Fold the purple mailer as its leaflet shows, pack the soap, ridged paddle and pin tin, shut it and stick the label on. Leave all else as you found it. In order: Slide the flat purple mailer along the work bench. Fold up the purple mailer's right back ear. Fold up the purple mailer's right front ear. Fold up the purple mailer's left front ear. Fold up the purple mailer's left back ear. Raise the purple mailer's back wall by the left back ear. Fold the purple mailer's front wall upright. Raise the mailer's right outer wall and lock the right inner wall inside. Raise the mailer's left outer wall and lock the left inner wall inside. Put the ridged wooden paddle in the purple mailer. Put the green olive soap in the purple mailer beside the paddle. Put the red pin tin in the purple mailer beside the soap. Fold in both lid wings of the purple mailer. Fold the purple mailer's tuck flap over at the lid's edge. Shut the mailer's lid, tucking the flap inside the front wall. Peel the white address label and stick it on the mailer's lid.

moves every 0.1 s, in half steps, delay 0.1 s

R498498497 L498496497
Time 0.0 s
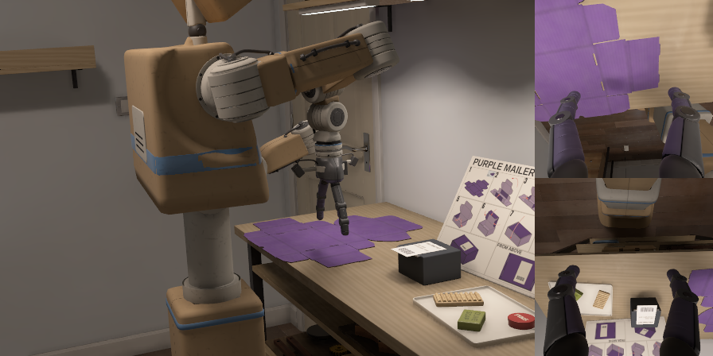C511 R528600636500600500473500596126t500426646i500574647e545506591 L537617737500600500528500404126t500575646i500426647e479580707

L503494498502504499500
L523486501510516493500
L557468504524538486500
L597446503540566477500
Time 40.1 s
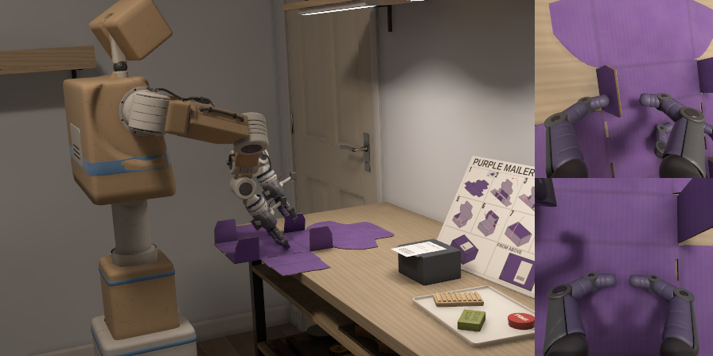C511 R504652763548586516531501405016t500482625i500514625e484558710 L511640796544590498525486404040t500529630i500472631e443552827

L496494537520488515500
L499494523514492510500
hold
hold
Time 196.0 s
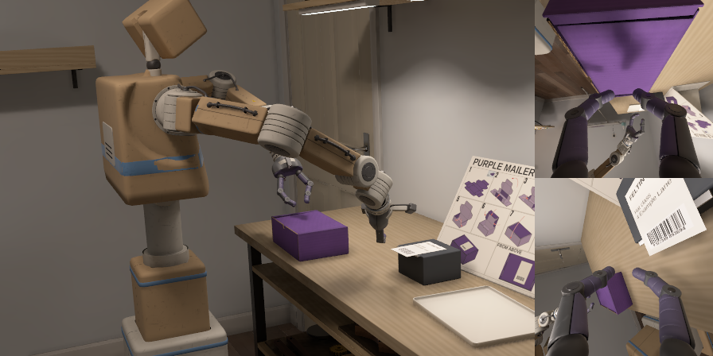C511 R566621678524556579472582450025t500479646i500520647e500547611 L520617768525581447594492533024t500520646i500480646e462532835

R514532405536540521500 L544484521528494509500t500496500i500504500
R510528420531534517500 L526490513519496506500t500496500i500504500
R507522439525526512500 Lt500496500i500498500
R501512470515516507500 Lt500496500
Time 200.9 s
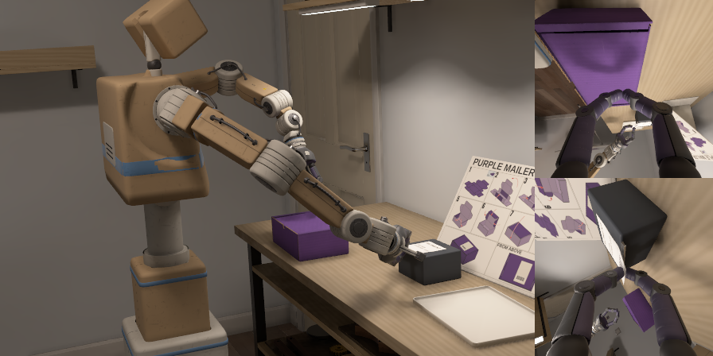C511 R573628670539541583450585482000t500494646i500505645e497559611 L526615772522589460594492534000t500505646i500492647e467527826

R481420518t500506497i500493497
R470424533500498500500t500505498i500494498
R451444556i500494497
R436466576 Li500503498
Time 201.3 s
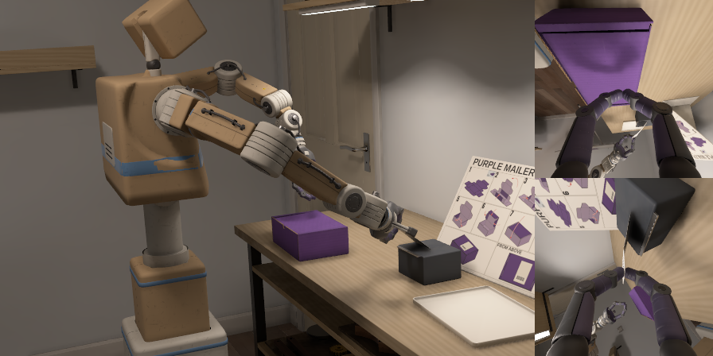C511 R568613675539541582450585482000t500494646i500506646e492550604 L526615772522589460594492534000t500505646i500492647e467527826

R430482588i500493497
R427492592e505500504
R424498594
R426498593
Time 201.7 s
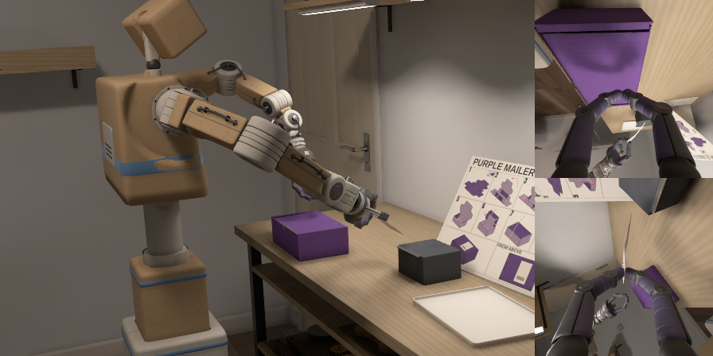C511 R554610693539541583450585482000t500494646i500507646e492549603 L526615772522589460594492534000t500505646i500492646e467527826

R424498594
R426496593
R424498594
R423498592500498500500e537534550
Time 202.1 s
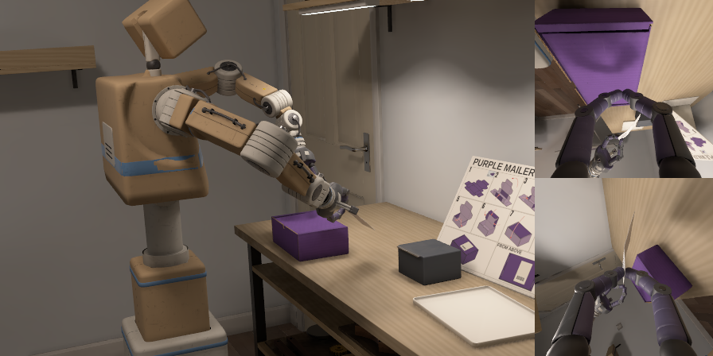C511 R539611713539541583450585482000t500494646i500507646e497555609 L526615772522589460594492534000t500505646i500492646e467527826

R423498592
R426496593
R426498593
R430498585
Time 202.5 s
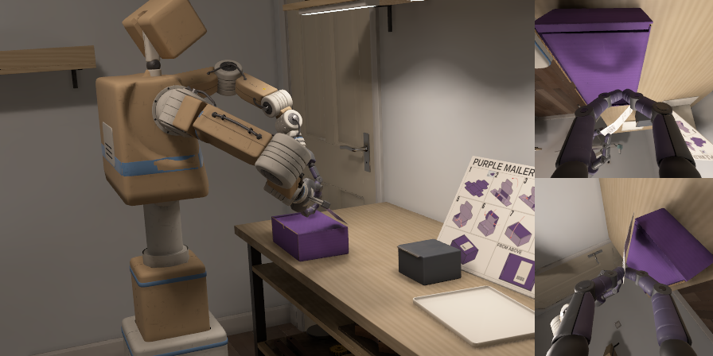C511 R523611732538541583450585481000t500494646i500507646e503565623 L526615772522589460594492534000t500505646i500492646e467527826

R443498569
R457498550
R477498523
L497498499
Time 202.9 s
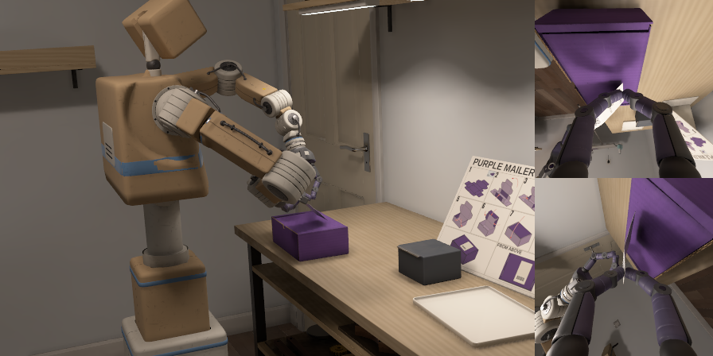C511 R513611745538541583450585481000t500494646i500507646e504574633 L526615772522589460594492534000t500505646i500492646e467527826

hold
hold
hold
hold
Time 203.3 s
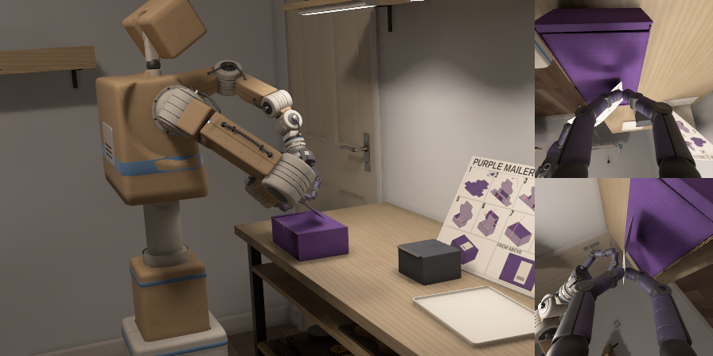C511 R513611745538541583450585481000t500494646i500507646e504574633 L526615772522589460594492534000t500505646i500492646e467527826

R499500498
hold
hold
hold
R501514504500502500500 L509504489
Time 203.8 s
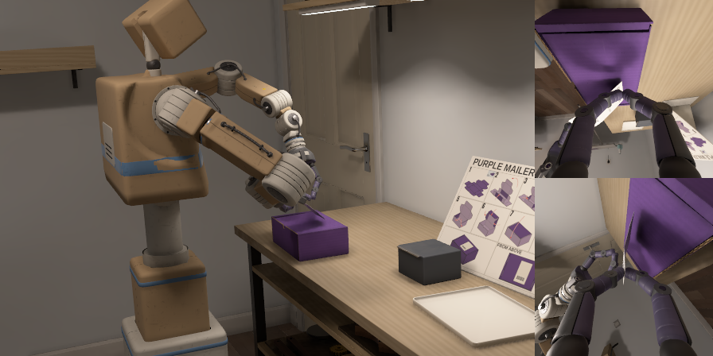C511 R513611745538541583450585481000t500494646i500507646e504574633 L526615772522589460594492534000t500505646i500492646e467527826

R503532508500504500500e497516517 L521510478
R505538507500504500500 L530514469
R502536506499504503500 L532516468
R498534504497502507500 L526520467
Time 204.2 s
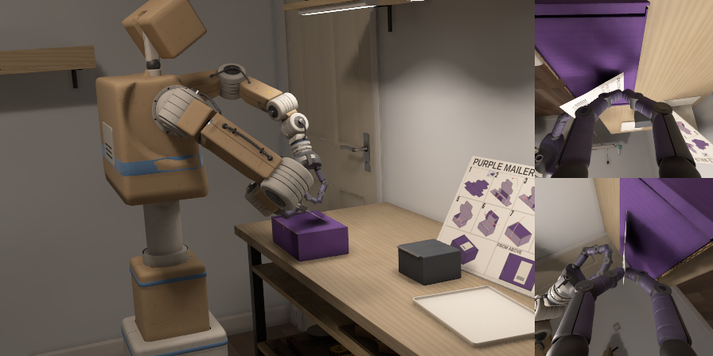C511 R514619747540541582449584483000t500494646i500507646e503578635 L532619766522589460594493534000t500505646i500492646e471531818

R494528502497502509500 L517520471
R493524500495500513500 L510522476
R494522499495500513500 L506520484
R497512499497500509500i500492496 L502518492
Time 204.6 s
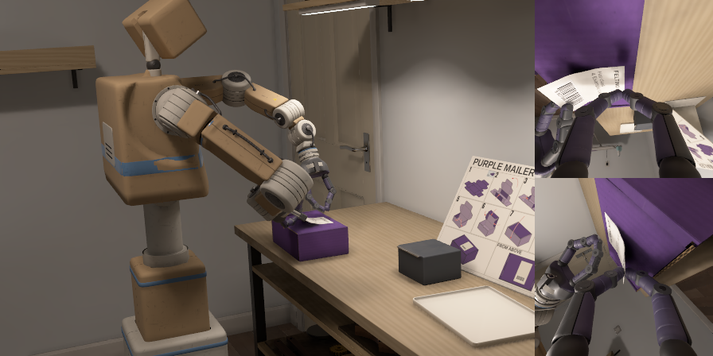C511 R513625747536547581442579481000t500494646i500507646e503578636 L535623761522589460594493534000t500505646i500492646e473536811

R497504499498500504500i500493497 L499518498
R497498499 L496520501
L497520502
L496514501
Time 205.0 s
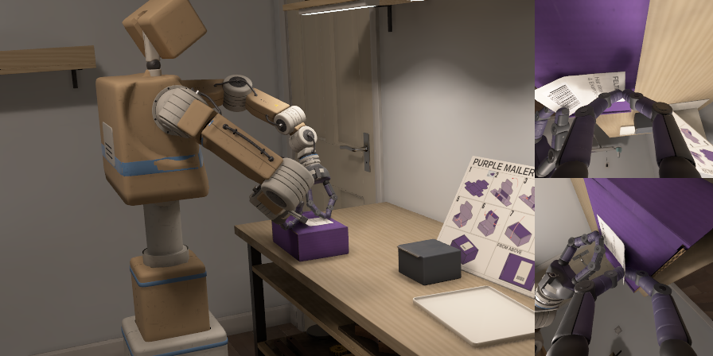C511 R513625747536548580440578480000t500494646i500507646e504577637 L536628760522589460594492534000t500505646i500492645e474539810

L497506502
L497496502t500498499
L496486501
L483484497
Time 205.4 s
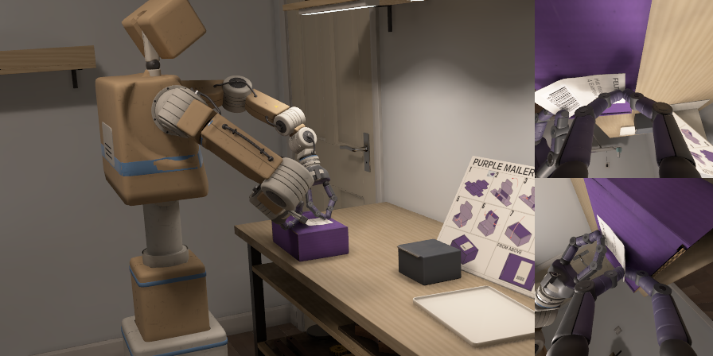C511 R514626746536548580440578480000t500494646i500507646e504577637 L536627760522589460594492534000t500505646i500492646e473538810

L471490493
L475506495500502500500
L489516498
L496514501
